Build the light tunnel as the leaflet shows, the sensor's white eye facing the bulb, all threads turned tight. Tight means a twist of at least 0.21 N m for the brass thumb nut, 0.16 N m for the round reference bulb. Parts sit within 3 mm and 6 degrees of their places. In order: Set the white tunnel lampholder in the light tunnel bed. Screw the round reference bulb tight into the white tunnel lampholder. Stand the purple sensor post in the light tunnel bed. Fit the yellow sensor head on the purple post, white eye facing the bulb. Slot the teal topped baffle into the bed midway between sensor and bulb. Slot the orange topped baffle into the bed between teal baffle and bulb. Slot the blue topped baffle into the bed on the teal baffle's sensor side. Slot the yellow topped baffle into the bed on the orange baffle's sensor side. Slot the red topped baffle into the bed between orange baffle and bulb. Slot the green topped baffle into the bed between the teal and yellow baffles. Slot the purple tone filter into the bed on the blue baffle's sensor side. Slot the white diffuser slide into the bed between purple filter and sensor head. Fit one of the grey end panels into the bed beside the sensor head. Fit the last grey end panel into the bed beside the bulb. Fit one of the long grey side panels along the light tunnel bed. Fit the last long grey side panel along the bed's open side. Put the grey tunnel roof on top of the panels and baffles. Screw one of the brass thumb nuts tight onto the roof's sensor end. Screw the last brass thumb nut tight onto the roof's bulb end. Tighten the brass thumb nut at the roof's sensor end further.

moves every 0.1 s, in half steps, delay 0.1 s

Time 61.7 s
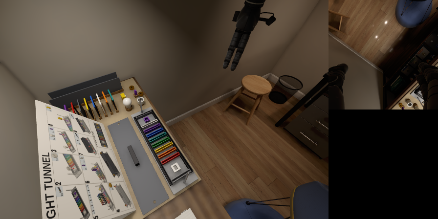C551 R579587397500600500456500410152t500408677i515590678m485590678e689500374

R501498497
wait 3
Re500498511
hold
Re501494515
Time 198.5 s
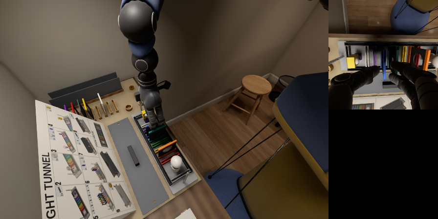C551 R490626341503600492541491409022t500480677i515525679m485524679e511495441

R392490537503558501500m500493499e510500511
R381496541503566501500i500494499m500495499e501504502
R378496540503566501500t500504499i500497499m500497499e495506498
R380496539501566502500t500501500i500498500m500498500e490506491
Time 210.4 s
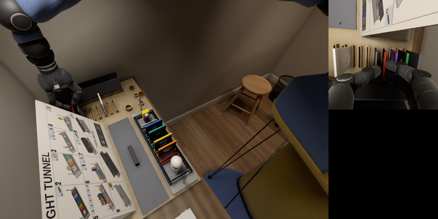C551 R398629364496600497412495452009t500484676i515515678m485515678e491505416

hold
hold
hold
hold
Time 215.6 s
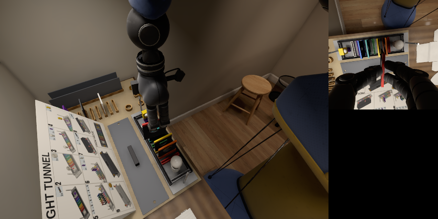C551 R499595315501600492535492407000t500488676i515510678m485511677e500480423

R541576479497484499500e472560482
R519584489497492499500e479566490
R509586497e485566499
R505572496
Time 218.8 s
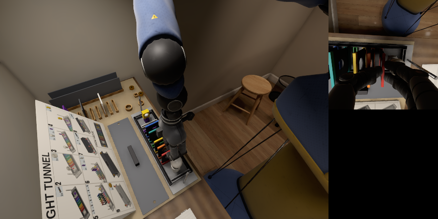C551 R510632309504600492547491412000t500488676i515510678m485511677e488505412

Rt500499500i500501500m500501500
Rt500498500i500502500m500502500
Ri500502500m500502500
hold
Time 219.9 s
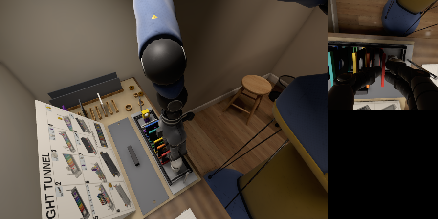C551 R510632309504600492547491412006t500486675i515513678m485514678e488505412

R502480499t500491501m500504500
R499472503t500492501
R483466512500494500500t500493501i500501500m500501500
R465468528500486500500t500501501i500497500m500497500
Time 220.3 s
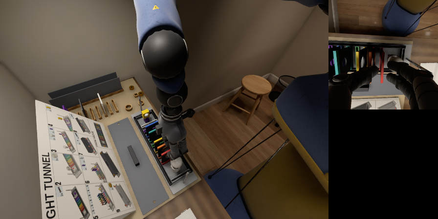C551 R510627310504600492547491412019t500477676i515518678m485518678e489503413

R437478549502474499500t500504500e539480560
R411488566503464501500t500505500e544484563
R401494574503460501500t500506500e543488561
R400496575503460501500t500502499i500498499m500499499e539492554
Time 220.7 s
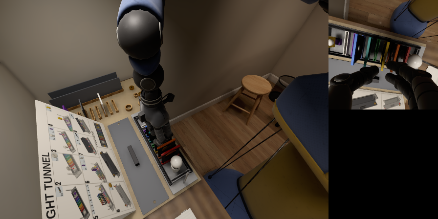C551 R494624322506600493565491424013t500480677i515515678m485515678e496498424

R400496575503460501500t500507497i500494497m500494498e531492540
R401498574503460501500t500502500i500500499m500500501e527492533
R401496574501458504500i500501501m500501501e522492524
R401496574501458504500e514490516
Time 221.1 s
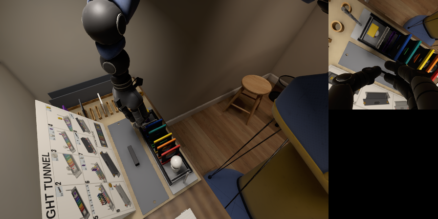C551 R472624338508600495584491447006t500485675i515512677m485513678e503496432

R401496574503460503500i500502501
R399498569503460503500
R393498558501458504500
R387496546501458504500e471492462
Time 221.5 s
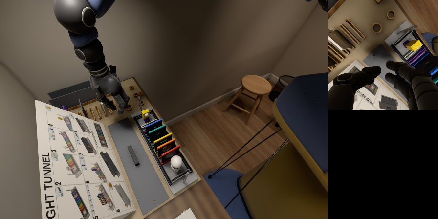C551 R451624355508600497596492474009t500484677i515515678m485515678e505494434

R380496527503458503500e457484441
R376496509503456503500
R376498494501458504500
R377498485501460504500
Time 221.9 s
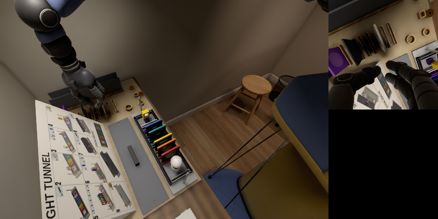C551 R424624361508600500600492506009t500484677i515515678m485515678e497492423

R376498481501460504500e439504392
R375500479502458506500e441522390
R387504482502462506500e445544396
R405512484501468504500e454546402
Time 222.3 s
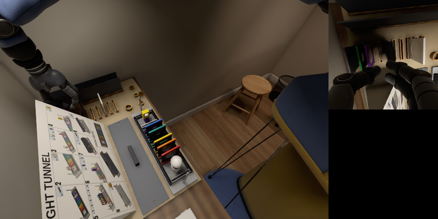C551 R397624359506600502594493535009t500484677i515515678m485515678e485493402

R438524487499478504500
R469532490501488504500
R492522495
R500506494
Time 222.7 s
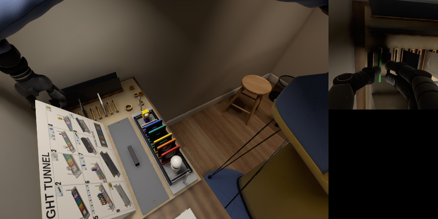C551 R385629357505600503588494547009t500484677i515515678m485515678e478500388

hold
hold
hold
hold
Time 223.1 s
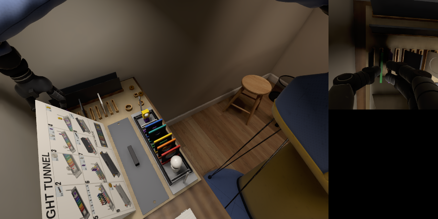C551 R385630357505600503588495547009t500484677i515515678m485515678e478501387

hold
R504498499
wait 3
R502508495498498501500
R504520492
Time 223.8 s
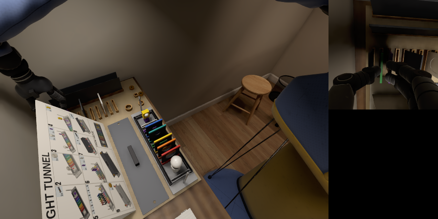C551 R385630357504600503588495547009t500484677i515515678m485515678e478501387

R504520494
R503512497e494530489
R504504499500500500500
hold
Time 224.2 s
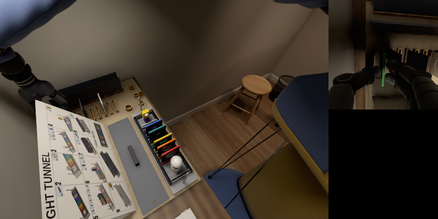C551 R385635356505600502588495548009t500484677i515515678m485515678e477504387

hold
Rt500504500i500496500m500496500
Rt500505500m500495500
Rt500505500i500496500m500495500
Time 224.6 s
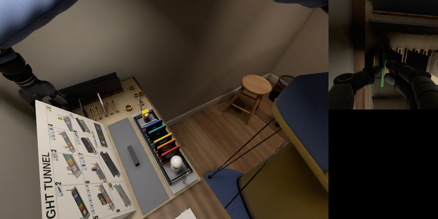C551 R385635356505600502588495548005t500485677i515513678m485513678e477505387

Rt500501500i500499500m500499500
Rt500507496i500495497m500495497
Rt500514493i500489495m500489495
Rt500519490i500486493m500485493
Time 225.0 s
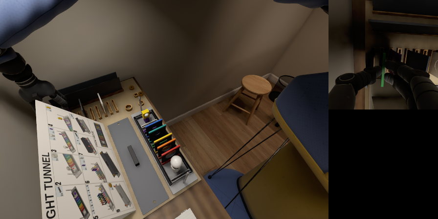C551 R385635356505600502588495548002t500487676i515512678m485512678e478505387

Rt500518491i500486494m500486494
hold
Rt500517492
hold
hold
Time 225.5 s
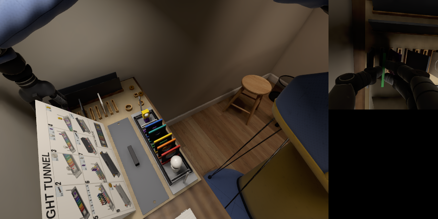C551 R385635356505600502588495548000t500488676i515511677m485511678e478505387

hold
R502496499
R502494499
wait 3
R504472499
R504444499
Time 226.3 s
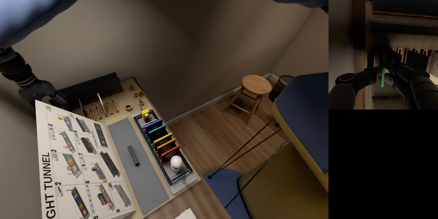C551 R385635356505600502588495548000t500488676i515511677m485511678e477505387

R504408499
R506386498
R515374499502504499500
R530378500501510497500
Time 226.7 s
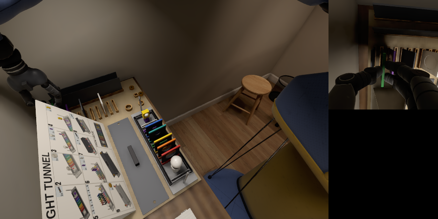C551 R385618356504600502588496548000t500488676i515511677m485511678e480495390

R560396506501522497500
R591418510499532498500e543450572
R613450512499540498500e554452583
R624474512501544497500e554472585
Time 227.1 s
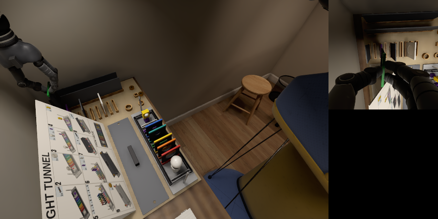C551 R396596357504600502594495535000t500488676i515511677m485511678e488481403

R629490510501548496500e554496589
R629498510499548496500e554512589
R627500505499548496500e554506578
R630500495499548496500e554492566
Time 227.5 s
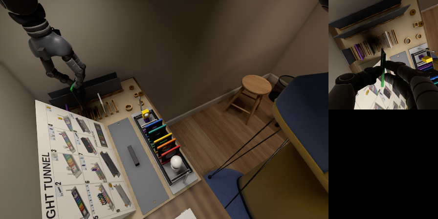C551 R423593360505600500600495502000t500488676i515511677m485511678e501477423

R628498479499550496500e548496555
R626498467499550496500e539510548
R621500452499548496500e526518535
R617500440499548496500e518514525
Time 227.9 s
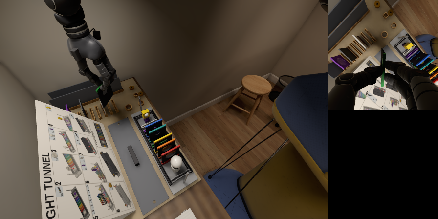C551 R449593356505600498594494466000t500488676i515511677m485511678e512476436

R615500435499548496500e510512516
R615500435499548496500e504516511
R614504433497548497500e499514504
R613512436497546497500e493514498
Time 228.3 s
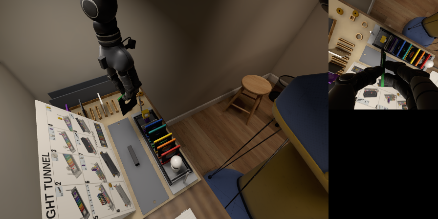C551 R473593343504600496576494436000t500488676i515511677m485511678e514478439

R600526440497542497500e486516492
R584544450497536497500
R561566463497524497500
R538578476497514497500
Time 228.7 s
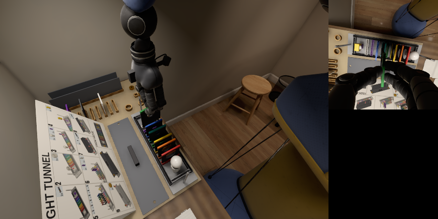C551 R494599331503600493553493416000t500488676i515511677m485511678e511480436

R519586489e479558495
R509584495499502498500
R505572496e488562502
R504554499
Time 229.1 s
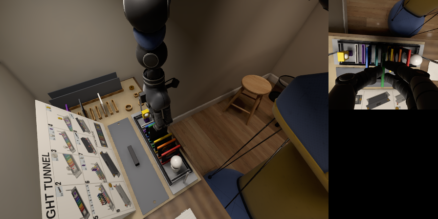C551 R498617329504600492548491412000t500488676i515511677m485511678e504491433

R502528499
hold
Ri500487495m500485493
hold
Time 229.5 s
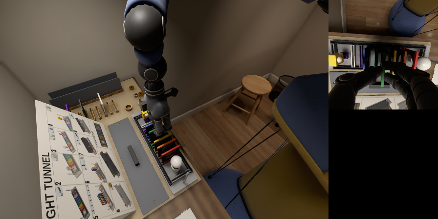C551 R498625329504600492548491412000t500488676i515511677m485511678e503498433

hold
hold
hold
R501498497
hold
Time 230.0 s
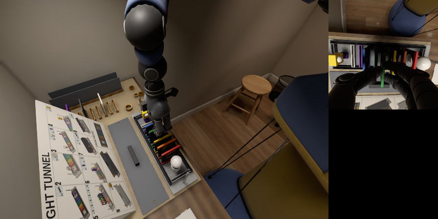C551 R498625329504600492548491412000t500488676i515511677m485511677e503498433

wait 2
R505498496
R509500495
R510502492
R510504492
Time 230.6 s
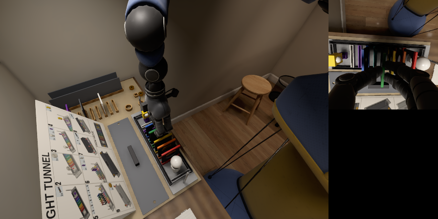C551 R499625328504600492548491413000t500488676i515511677m485511677e503498432

R509506495
R505508496
R503508497
R504508499
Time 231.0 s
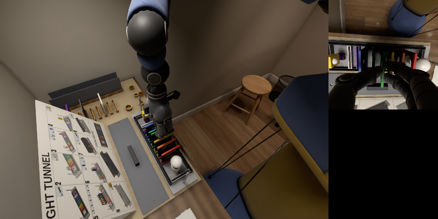C551 R500627327504600492548491412000t500488676i515511677m485511677e502499431

R504508499
R503508497
R501508497
R501508497
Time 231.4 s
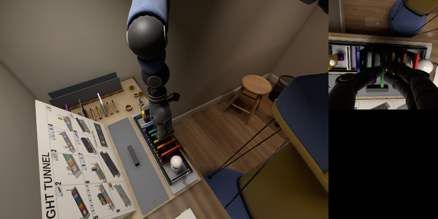C551 R500629327504600492548491413000t500488676i515511677m485511677e501501431

R504508499
R504508499
R501506497
hold
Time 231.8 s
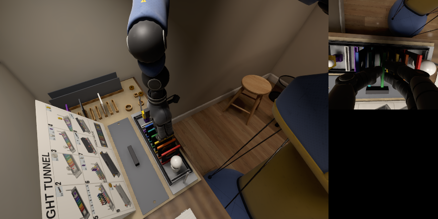C551 R500632327504600492548491412000t500488676i515511677m485511677e501503431

hold
hold
Rt500509496i500493497m500493497
Rt500499500i500499500m500499500
Rt500498500i500501500m500501500
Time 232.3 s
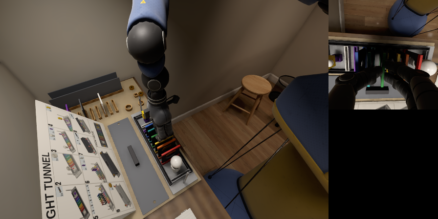C551 R500632327504600492548491413001t500488676i515511677m485511677e501503431

Ri500502500m500502500
R504498499
hold
Ri500501500
Rt500499500
Ri500501500
hold
Ri500502500
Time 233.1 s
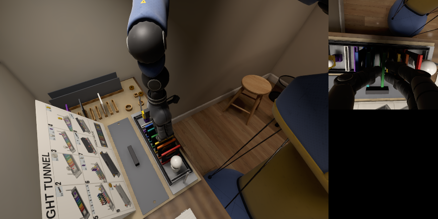C551 R500632327504600492548491412005t500486676i515513677m485513677e501503431

R502496499t500494500i500507500m500506500
R502490499t500493501i500508501m500507500
R503482497t500491501i500508501m500508500
R503476497t500492502i500506502m500505501
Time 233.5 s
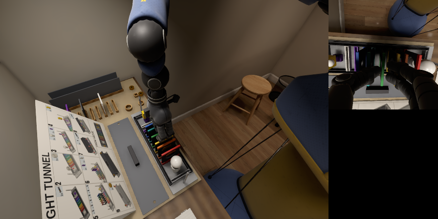C551 R500631327504600492548491413013t500483675i515518677m485518677e501503431

R492466501502496499500i500502501m500501501
R471456508502488499500t500500501i500498500m500499500e513468512
R442458517500474500500t500505500i500494500m500495500e516466509
R407472525501460502500t500506500m500495500
